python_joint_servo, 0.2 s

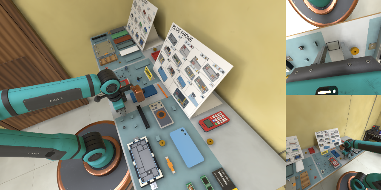R joints -30 -33 141 0 72 7, 279 128 15, 0 0 -100, -39 92 0, 46. Camera 496 -282 646, -13 62 -77, 99 2 -15
arm.servo_j([-0.527, -0.572, 2.456, 0.003, 1.254, 0.127])
arm.gripper.move(0.046)

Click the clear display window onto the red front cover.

arm.servo_j([-0.529, -0.571, 2.462, 0.003, 1.246, 0.129])
